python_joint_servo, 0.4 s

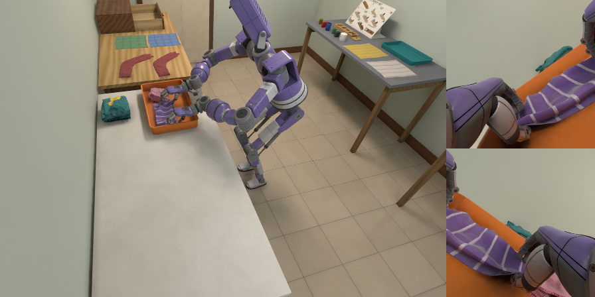R joints 82 39 -71 103 -9 -61 79, 643 -115 33, 53 0 -85, 85 0 53, 31, tips 15 23 124, 21 70 126, 4 70 125, -13 70 121. L joints 95 36 -89 102 -6 -66 91, 641 87 32, 53 0 -85, -85 0 -53, 32, tips 15 -23 124, 21 -70 125, 4 -70 125, -12 -71 122. Torso joints 343. Base. Camera 784 1287 1034, -25 -66 -71, -95 31 5
right.servo_j([1.427, 0.675, -1.246, 1.804, -0.149, -1.073, 1.382])
right.gripper.move(0.031)
right.move_thumb(0.015, 0.023, 0.124)
right.move_index(0.021, 0.070, 0.126)
right.move_middle(0.004, 0.070, 0.125)
right.move_ring(-0.013, 0.070, 0.121)
left.servo_j([1.656, 0.632, -1.552, 1.786, -0.109, -1.153, 1.594])
left.gripper.move(0.032)
left.move_thumb(0.015, -0.023, 0.124)
left.move_index(0.021, -0.070, 0.125)
left.move_middle(0.004, -0.070, 0.125)
left.move_ring(-0.012, -0.071, 0.122)
torso.move(0.343)
base.move(0.000, 0.000, 0.000)

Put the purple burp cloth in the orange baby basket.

right.servo_j([1.425, 0.685, -1.243, 1.832, -0.121, -1.093, 1.370])
right.move_thumb(0.015, 0.024, 0.124)
right.move_middle(0.004, 0.071, 0.125)
right.move_ring(-0.013, 0.071, 0.121)
left.servo_j([1.655, 0.639, -1.545, 1.815, -0.084, -1.181, 1.584])
left.move_index(0.021, -0.071, 0.125)
left.move_middle(0.004, -0.071, 0.125)
